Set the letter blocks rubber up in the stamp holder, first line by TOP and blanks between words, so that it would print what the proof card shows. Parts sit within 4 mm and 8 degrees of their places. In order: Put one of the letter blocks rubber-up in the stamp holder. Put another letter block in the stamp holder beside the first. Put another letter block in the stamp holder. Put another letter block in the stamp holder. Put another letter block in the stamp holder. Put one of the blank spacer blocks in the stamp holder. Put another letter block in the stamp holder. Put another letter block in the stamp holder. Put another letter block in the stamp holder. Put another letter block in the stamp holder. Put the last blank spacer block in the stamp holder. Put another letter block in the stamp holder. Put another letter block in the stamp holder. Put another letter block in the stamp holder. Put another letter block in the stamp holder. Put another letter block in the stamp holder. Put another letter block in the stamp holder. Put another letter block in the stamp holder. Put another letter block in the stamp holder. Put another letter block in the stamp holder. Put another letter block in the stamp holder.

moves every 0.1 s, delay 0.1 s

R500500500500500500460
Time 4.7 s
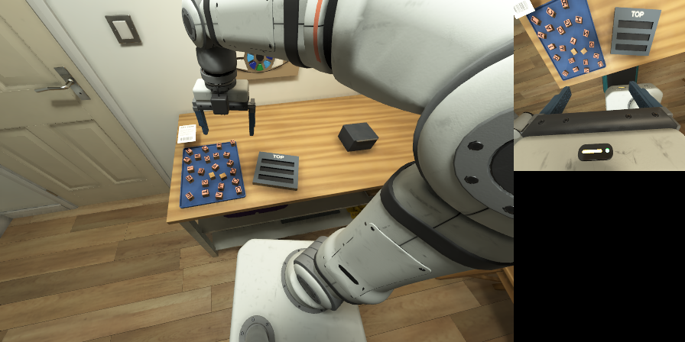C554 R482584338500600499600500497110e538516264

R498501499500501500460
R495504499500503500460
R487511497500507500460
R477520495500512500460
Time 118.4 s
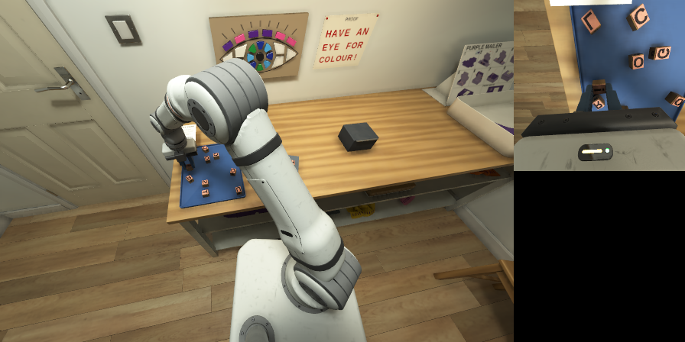C554 R432648359500600500597500524023e491541306

R530482496500524500500
R538491496500531500500
R542497495500533500500
R543500495500534500500
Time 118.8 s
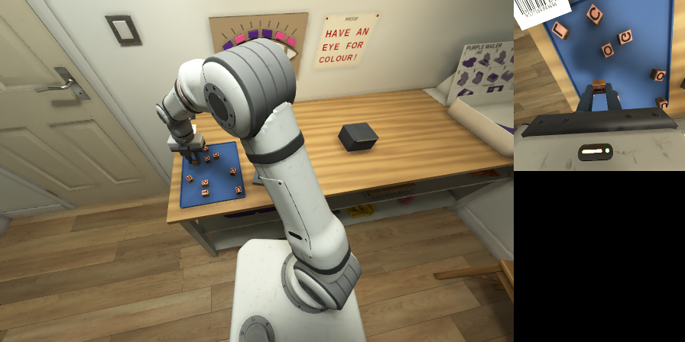C554 R443640358500600500600500492023e499533302

R542500495500535500500
R542500495500535500500
R542500495500534500500
R542500495500534500500
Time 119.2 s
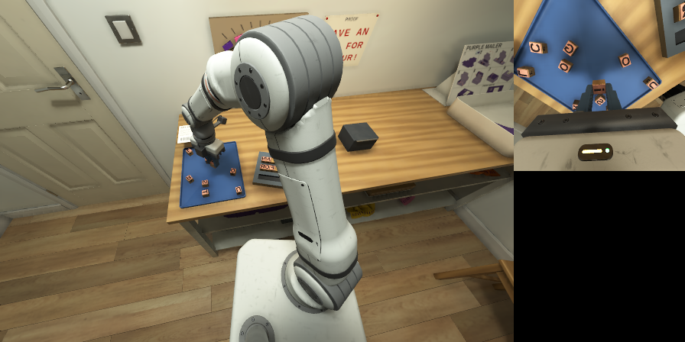C554 R461640356499600500583501444023e510527298

R542500495500535499500
R542499495500535499500
R542499495500534500500
R543500495500534500500
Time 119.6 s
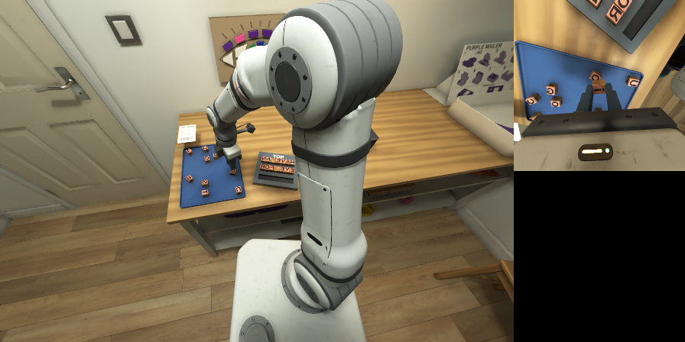C554 R479640354500600500545500411023e519523293

R542501495500533500500
R540503495500530500500
R536505495500525499500
R527508496500516499500
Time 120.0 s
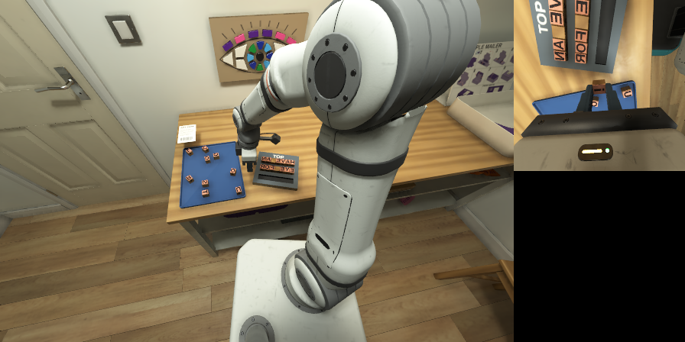C554 R496641352499600500499500400023e527520289

R518509498500508499500
R509507499
R503505500
R500502500500500500500
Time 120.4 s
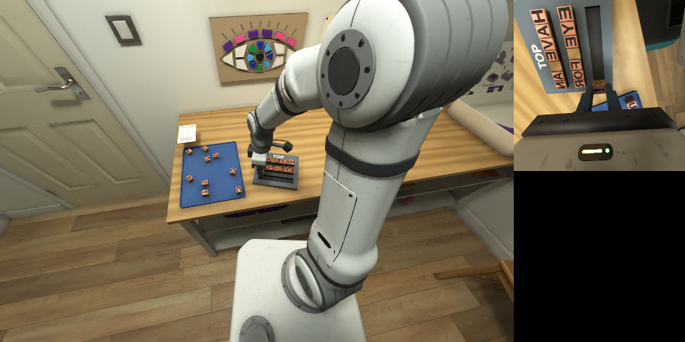C554 R505644351500600500483500401023e529520289

hold
R500500500
hold
R500501500
R500506500499500500500
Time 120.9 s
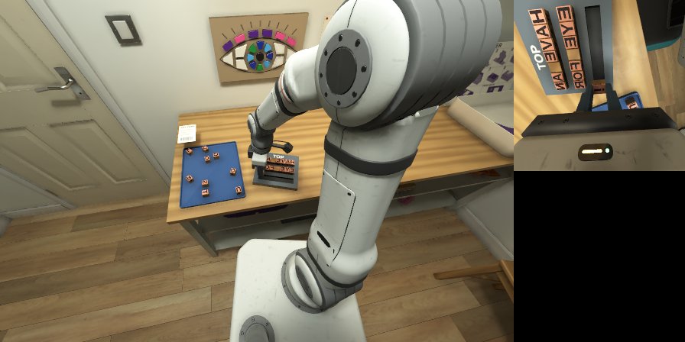C554 R505645351500600500483500401023e529520289

R500512500499501499500
R499514501
R499512500
R499510500
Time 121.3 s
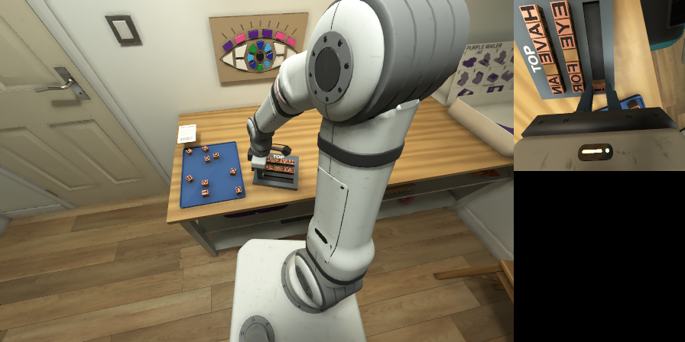C554 R505649351501600499482499402023e527522293

R499508500500500500510
R500505500500500500509
hold
hold
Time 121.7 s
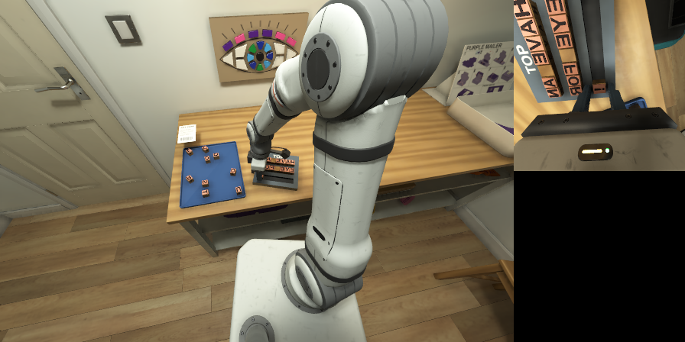C554 R504652351501600499482499402033e526523295

hold
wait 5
R500494500
R499487500500499500500
R494480499500497500500
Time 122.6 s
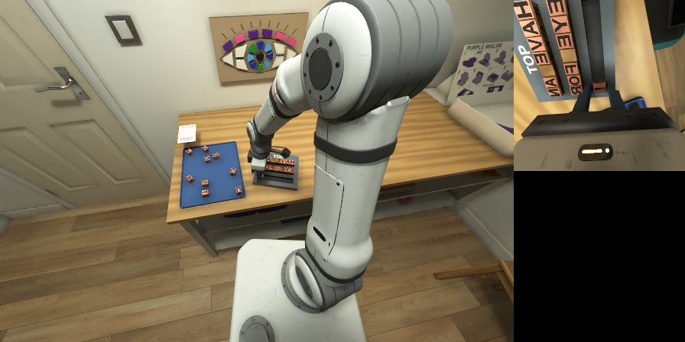C554 R504651351501600499482499402032e527522295

R487477499500495500500
R474480499500490500500
R463486499500485500500
R456493498499482500500
